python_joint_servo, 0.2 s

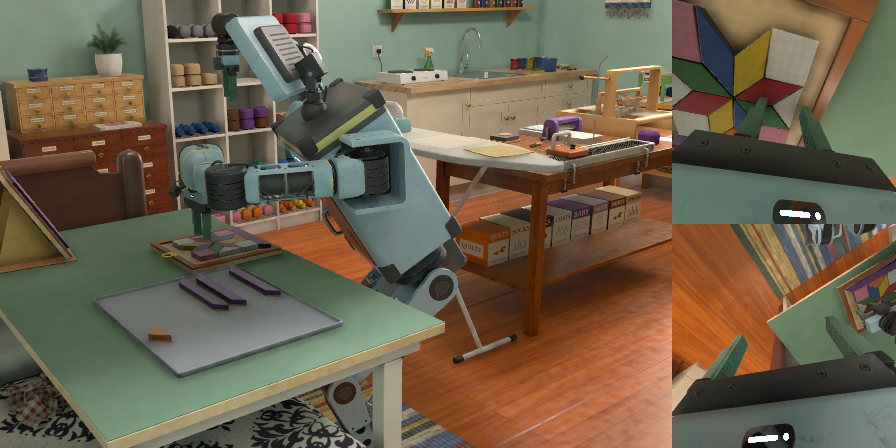R joints 52 128 17 108 140 -110 26, 293 -403 1196, 0 0 -100, 0 100 0, 110. L joints 119 -1 -87 90 87 -92 -70, 438 -89 861, 0 0 -100, 34 -94 0, 46. Torso joints 339. Base. Camera 646 1889 1455, -28 -92 -28, -96 29 -1
right.servo_j([0.900, 2.233, 0.295, 1.884, 2.436, -1.912, 0.454])
right.gripper.move(0.110)
left.servo_j([2.078, -0.011, -1.525, 1.563, 1.521, -1.614, -1.225])
left.gripper.move(0.046)
torso.move(0.339)
base.move(0.000, 0.000, 0.000)

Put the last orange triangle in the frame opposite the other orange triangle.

left.servo_j([2.085, -0.011, -1.518, 1.563, 1.528, -1.622, -1.224])
